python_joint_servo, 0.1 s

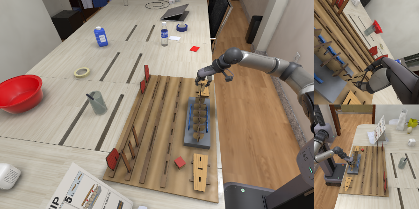R joints 152 107 43 118 -113 -74 16, 432 -386 154, 2 -9 -100, 100 -2 2, 18, tips 13 18 104, 13 60 105, 5 37 54, -8 36 47. Torso joints 690. Base. Camera 495 294 711, 17 -66 -73, -98 -20 -5
arm.servo_j([2.652, 1.874, 0.752, 2.068, -1.981, -1.291, 0.281])
arm.gripper.move(0.018)
arm.move_thumb(0.013, 0.018, 0.104)
arm.move_index(0.013, 0.060, 0.105)
arm.move_middle(0.005, 0.037, 0.054)
arm.move_ring(-0.008, 0.036, 0.047)
torso.move(0.690)
base.move(0.000, 0.000, 0.000)

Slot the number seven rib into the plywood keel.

arm.servo_j([2.642, 1.883, 0.740, 2.070, -1.995, -1.272, 0.281])
arm.gripper.move(0.003)
arm.move_thumb(0.014, 0.030, 0.101)
arm.move_index(0.014, 0.048, 0.102)
arm.move_middle(0.005, 0.037, 0.053)
arm.move_ring(-0.009, 0.036, 0.048)
